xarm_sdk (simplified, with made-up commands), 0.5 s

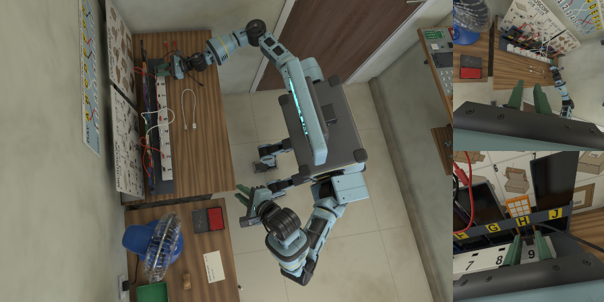R 667 -519 58, 95 -9 -30, -10 -100 0, 27. L 477 186 429, 36 -63 -69, -25 -78 58, 22. Base. Camera 669 304 1436, -17 -25 -95, -97 22 11
right.set_servo_cartesian([667.0, -518.9, 58.2, -180.0, -72.3, -5.6])
right.set_gripper_position(207)
left.set_servo_cartesian([477.4, 185.6, 428.7, 140.0, -25.8, 2.4])
left.set_gripper_position(169)
base.move(0.0, 0.0, 0.0)

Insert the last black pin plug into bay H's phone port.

right.set_servo_cartesian([625.6, -515.5, 70.6, -179.1, -71.6, -6.7])
left.set_servo_cartesian([477.4, 185.7, 428.6, 139.9, -25.7, 2.4])
